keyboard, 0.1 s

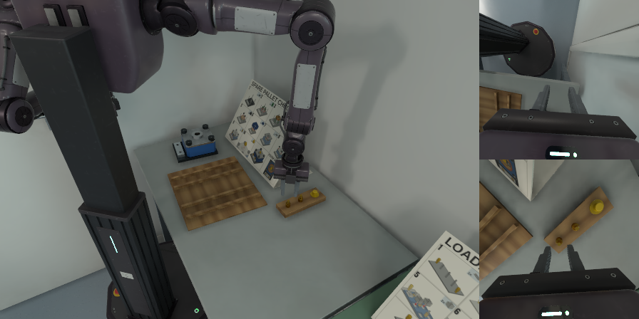R 156 752 785, 1 100 0, 98 -1 -19, 32. L -511 650 1056, 0 100 0, -52 0 86, 37. Base. Camera 1590, -1 61 79, 100 2 0

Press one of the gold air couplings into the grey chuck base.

R> f2
